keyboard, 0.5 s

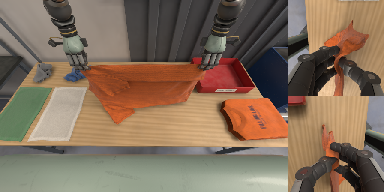R 291 399 424, 0 98 -18, 1 -18 -98, 1, tips 0 -7 145, 23 -1 144, 0 11 148, -23 -1 144. L -289 401 420, 0 98 -18, 1 18 98, 2, tips 0 13 145, 23 -2 146, 0 -7 148, -23 0 147. Base. Head 0 57. Camera 1581, 0 84 54, 100 0 0

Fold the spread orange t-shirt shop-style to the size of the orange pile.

R> a1 f31 w37 i2 x1 L> f30 w37 i2 x2
